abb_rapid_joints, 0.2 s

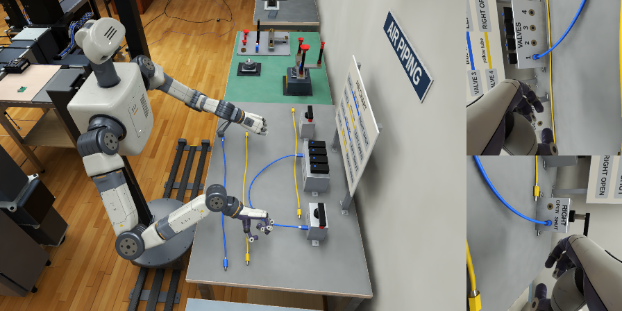R joints 21 38 -13 108 16 -69 -28, 616 -375 943, 38 -61 -70, 83 56 -3, 15, tips 17 26 106, 17 68 107, 6 43 74, -10 40 66, -22 40 59. L joints 34 25 -43 113 -3 -87 -7, 590 176 939, 39 61 -70, -83 56 3, 15, tips 17 -26 106, 17 -68 108, 6 -43 74, -10 -40 66, -21 -39 60. Torso joints 710. Base. Camera 599 -877 1895, -9 68 -73, 99 10 -4
T_ROB_R: MoveAbsJ [21.4,37.8,-13.5,108.0,15.8,-69.3,-28.4], vmax, fine, tool0;
T_ROB_R: g_MoveTo 14.9;
T_ROB_R: Set_thumb [17.4,25.8,106.4];
T_ROB_R: Set_index [17.2,68.0,107.3];
T_ROB_R: Set_middle [6.2,43.4,73.8];
T_ROB_R: Set_ring [-9.8,40.2,66.2];
T_ROB_R: Set_little [-21.8,39.5,59.1];
T_ROB_L: MoveAbsJ [33.7,24.9,-42.8,113.0,-3.0,-87.3,-6.9], vmax, fine, tool0;
T_ROB_L: g_MoveTo 15.0;
T_ROB_L: Set_thumb [17.2,-25.7,106.2];
T_ROB_L: Set_index [17.4,-68.1,107.6];
T_ROB_L: Set_middle [6.1,-43.4,74.4];
T_ROB_L: Set_ring [-10.0,-40.3,66.3];
T_ROB_L: Set_little [-21.2,-39.0,59.5];
Set_torso [710.2];
Set_base [0.0,0.0,0.0];

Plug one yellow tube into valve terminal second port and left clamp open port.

T_ROB_R: MoveAbsJ [19.1,36.0,-11.8,111.0,6.8,-75.5,-20.6], vmax, fine, tool0;
T_ROB_R: g_MoveTo 15.2;
T_ROB_R: Set_thumb [17.2,25.5,106.6];
T_ROB_R: Set_index [16.7,68.5,107.2];
T_ROB_R: Set_middle [6.4,43.5,73.6];
T_ROB_R: Set_ring [-9.8,40.6,66.0];
T_ROB_R: Set_little [-21.6,39.5,59.2];
T_ROB_L: MoveAbsJ [31.1,24.7,-42.2,116.6,-9.2,-96.2,-1.7], vmax, fine, tool0;
T_ROB_L: g_MoveTo 15.4;
T_ROB_L: Set_thumb [17.0,-26.0,106.4];
T_ROB_L: Set_middle [6.1,-43.4,74.6];
T_ROB_L: Set_ring [-10.1,-40.2,66.0];
T_ROB_L: Set_little [-21.0,-38.9,59.6];
Set_base [0.0,-0.1,0.0];
